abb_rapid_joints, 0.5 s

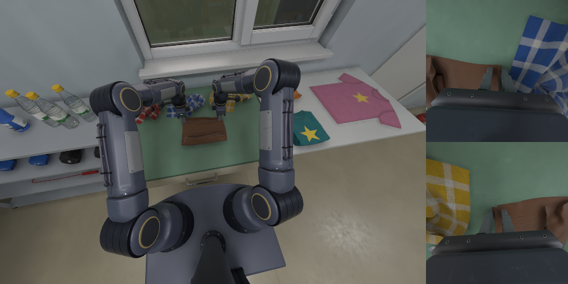R joints -8 54 -3 77 -22 53 -64, 568 -146 774, 0 0 -100, -100 9 0, 19. L joints -14 63 0 66 -23 59 -63, 589 61 773, 0 0 -100, 100 0 0, 19. Torso joints 435. Base. Head -10 60. Camera 39 -12 1432, 49 -9 -87, -18 -98 0
T_ROB_R: MoveAbsJ [-7.7,54.3,-2.5,76.9,-22.4,53.3,-64.5], vmax, fine, tool0;
T_ROB_R: g_MoveTo 18.6;
T_ROB_L: MoveAbsJ [-14.3,62.5,0.1,65.8,-23.0,59.1,-62.5], vmax, fine, tool0;
T_ROB_L: g_MoveTo 18.7;
Set_torso [435.5];
Set_base [0.0,0.0,0.0];
Set_head [-10.2,60.2];

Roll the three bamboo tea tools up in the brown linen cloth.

T_ROB_R: MoveAbsJ [-7.9,53.7,-2.7,78.5,-22.5,52.5,-64.0], vmax, fine, tool0;
T_ROB_R: g_MoveTo 5.1;
T_ROB_L: MoveAbsJ [-14.6,61.7,-0.1,68.1,-23.2,57.6,-61.8], vmax, fine, tool0;
T_ROB_L: g_MoveTo 5.3;
Set_base [0.0,-0.1,0.0];
